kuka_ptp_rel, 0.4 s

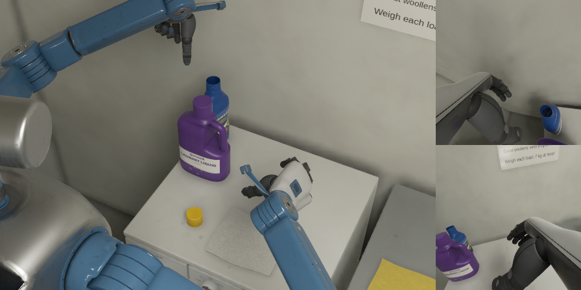R joints 6 71 -16 138 29 -51 104, 636 -280 1109, 38 61 -70, 89 -45 8, 108, tips 21 2 177, 30 132 178, 6 131 178, -18 132 173, -39 132 153. L joints 82 18 -62 80 37 -113 80, 880 107 1241, -1 -1 -100, -78 -62 1, 85, tips 22 -13 177, 34 -120 178, 9 -119 178, -14 -57 94, -30 -56 84. Torso joints 473. Camera -392 -708 2354, 61 34 -71, 47 -88 -2

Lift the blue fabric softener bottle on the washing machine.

R: PTP_REL {A1 -17.03, A2 -3.65, A3 8.39, A4 2.49, A5 -14.25, A6 5.43, A7 11.80}
R: GRIP(108.7)
L: PTP_REL {A1 1.95, A2 -5.77, A3 -3.75, A4 -8.60, A5 -0.31, A6 0.00, A7 6.21}
L: GRIP(84.7)
